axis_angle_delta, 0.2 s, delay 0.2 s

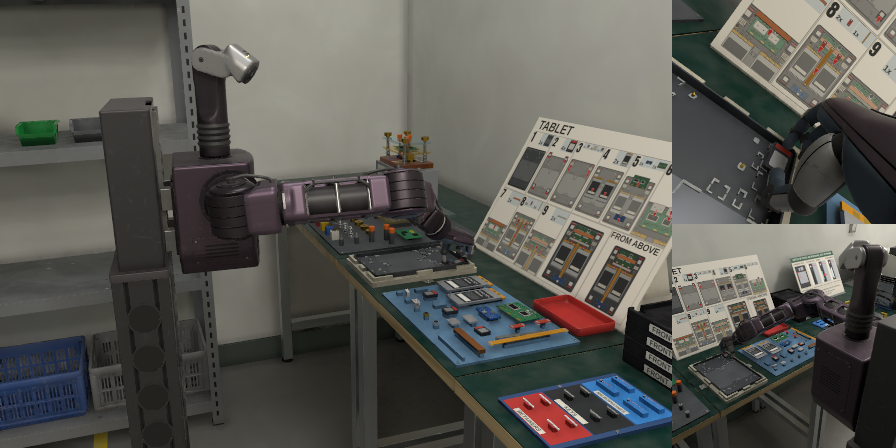R 616 68 15, 16 12 -98, 98 7 16, 14, tips 14 21 91, 15 57 92, 6 38 54, -9 35 48, -18 35 44. Base. Camera -13 -1329 565, 22 93 -28, 97 -23 -2

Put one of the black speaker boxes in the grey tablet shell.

position: 0.0 0.0 0.0; gripper: 1.2; index: 0.0 -0.1 0.0; middle: 0.0 0.0 0.0; ring: 0.0 0.0 0.0; little: 0.0 0.0 0.0
base: 0.0 0.0 0.0
